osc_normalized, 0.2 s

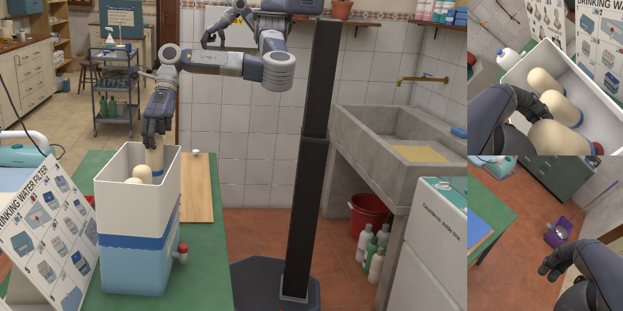R 387 -335 475, 0 0 -100, 94 33 0, 53, tips 15 13 124, 24 81 126, 7 81 125, -10 40 66, -21 39 59. L 347 617 342, 0 0 -100, 1 -100 0, 42, tips 16 -18 124, 24 -75 126, 6 -75 126, -10 -42 56, -22 -42 51. Base. Camera -23 1652 740, 13 -92 -37, -98 -16 6

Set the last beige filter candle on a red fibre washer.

[0.000, 0.000, 0.000, 0.000, 0.000, 0.000, -0.10, 0.000, 0.000, 0.000, 0.000, 0.000, 0.000, 0.000, 0.000, 0.000, 0.000, 0.000, 0.000, 0.000, 0.000, 0.000, 0.004, 0.002, -0.085, -0.002, 0.002, 0.054, 0.43, 0.000, 0.000, 0.000, 0.000, 0.000, 0.000, 0.000, 0.000, 0.000, 0.000, 0.000, 0.000, 0.000, 0.000, 0.000, 0.000, 0.000, 0.000]
